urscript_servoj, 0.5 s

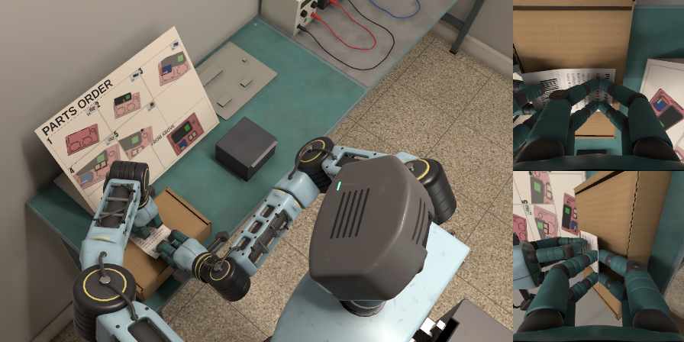R joints 48 16 -99 104 -9 -90 -81, 450 12 90, 82 -2 -57, -57 1 -82, 0, tips 18 -6 130, 19 5 131, -19 5 130, -19 -5 130. L joints 83 3 -111 57 96 -68 -127, 533 13 81, 0 0 -100, 100 -1 0, 0, tips 19 7 131, 19 -6 131, -19 -7 131, -19 6 131. Torso joints 772. Base. Camera 43 306 1247, 28 -43 -86, -77 -64 6
servoj([0.8429, 0.2729, -1.7273, 1.8071, -0.1637, -1.5740, -1.4064]) # right
rq_move(255) # right
set_thumb([0.018, -0.006, 0.130]) # right
set_index([0.019, 0.005, 0.131]) # right
set_middle([-0.019, 0.005, 0.130]) # right
set_ring([-0.019, -0.005, 0.130]) # right
servoj([1.4404, 0.0529, -1.9415, 0.9879, 1.6678, -1.1830, -2.2107]) # left
rq_move(255) # left
set_thumb([0.019, 0.007, 0.131]) # left
set_index([0.019, -0.006, 0.131]) # left
set_middle([-0.019, -0.007, 0.131]) # left
set_ring([-0.019, 0.006, 0.131]) # left
set_torso([0.772])
set_base([0.000, 0.000, 0.0000])

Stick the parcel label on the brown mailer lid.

servoj([0.8701, 0.2900, -1.6296, 1.8244, 0.0338, -1.5464, -1.5034]) # right
rq_move(213) # right
set_thumb([0.018, -0.018, 0.130]) # right
set_index([0.019, 0.020, 0.131]) # right
set_middle([-0.019, 0.019, 0.130]) # right
set_ring([-0.019, -0.019, 0.130]) # right
servoj([1.4267, 0.0445, -1.9422, 0.9648, 1.6686, -1.1785, -2.2238]) # left
set_thumb([0.019, -0.008, 0.122]) # left
set_index([0.019, 0.018, 0.117]) # left
set_middle([-0.019, 0.016, 0.117]) # left
set_ring([-0.019, -0.017, 0.117]) # left
set_base([0.000, 0.000, -0.0002])
